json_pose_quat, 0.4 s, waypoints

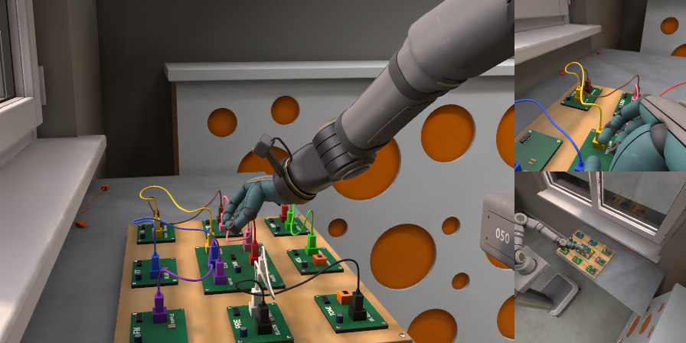R 494 -216 879, 68 0 -73, 0 -100 0, 8, tips 14 24 90, 15 54 92, 6 36 62. Base. Camera 580 553 1133, -17 -96 -22, -99 17 -1
{"arm": {"position": [0.494, -0.216, 0.879], "rotation": [0.000, 0.930, 0.001, 0.367], "gripper": 0.008, "thumb": [0.014, 0.024, 0.090], "index": [0.015, 0.054, 0.092], "middle": [0.006, 0.036, 0.062]}, "base": [0.000, 0.000, 0.000]}

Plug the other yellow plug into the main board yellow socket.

{"arm": {"position": [0.505, -0.218, 0.862], "thumb": [0.015, 0.024, 0.090], "middle": [0.006, 0.036, 0.063]}}
